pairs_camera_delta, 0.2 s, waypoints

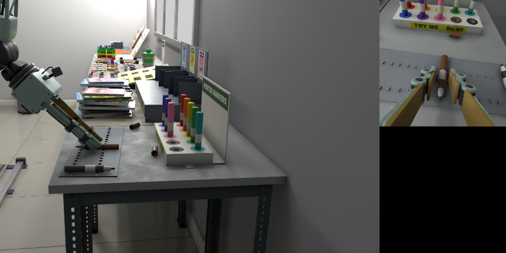R -282 39 1119, 67 69 28, 12 28 -95, 32. Base. Camera 388, 4 -96 -27

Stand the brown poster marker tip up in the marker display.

position x=+0 y=+0 z=+0 rotation rx=-0.4 ry=+0.6 rz=-0.2 grip=-32 | base forward=+0 left=+0 turn_left=+0.0
